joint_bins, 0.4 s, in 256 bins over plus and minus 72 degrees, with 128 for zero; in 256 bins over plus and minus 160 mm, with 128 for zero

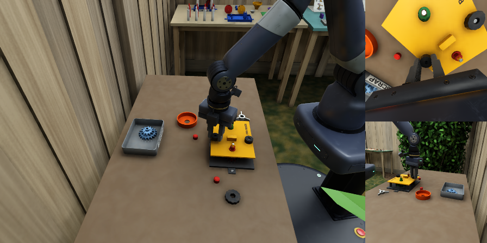R joints 1 42 95 0 43 -52, 487 -11 64, 0 0 -100, -77 64 0, 25. Torso joints 449. Base. Camera 671 557 617, -10 -76 -64, -99 14 -2

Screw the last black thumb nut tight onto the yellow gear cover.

128 128 128 128 128 209 0 128 128 128 128
